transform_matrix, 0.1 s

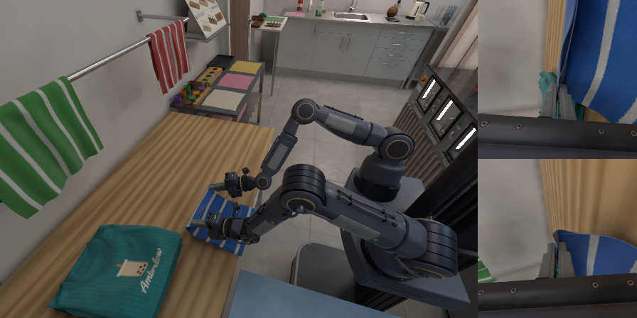R 705 16 905, 93 24 -26, -27 0 -96, 3. L 705 190 904, 96 0 -27, -27 0 -96, 3. Base. Camera 429 553 1650, 20 -69 -69, -96 -28 0
right matrix: 0.230 -0.273 0.934 0.705 -0.971 0.004 0.240 0.016 -0.070 -0.962 -0.264 0.905; gripper: 0.003
left matrix: -0.001 -0.274 0.962 0.705 -1.000 -0.002 -0.001 0.190 0.002 -0.962 -0.274 0.904; gripper: 0.003
base: 0.000 0.000 0.000

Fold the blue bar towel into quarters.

right matrix: 0.230 -0.274 0.934 0.704 -0.971 0.004 0.240 0.016 -0.070 -0.962 -0.265 0.905; gripper: 0.000
left matrix: 0.000 -0.275 0.961 0.705 -1.000 -0.002 -0.001 0.190 0.002 -0.961 -0.275 0.904; gripper: 0.000
